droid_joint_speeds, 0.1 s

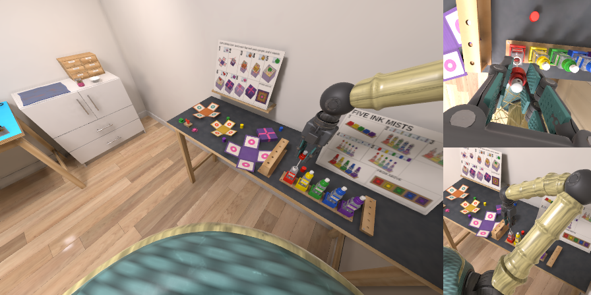R joints 153 37 26 129 -58 -54 -88, 560 -220 190, 1 0 -100, -62 -79 0, 23. Torso joints 594. Camera 128 17 623, 67 14 -73, 21 -98 0

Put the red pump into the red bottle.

[0.00, 0.00, 0.02, 0.00, -0.03, -0.01, -0.08, 1.00, 0.000]
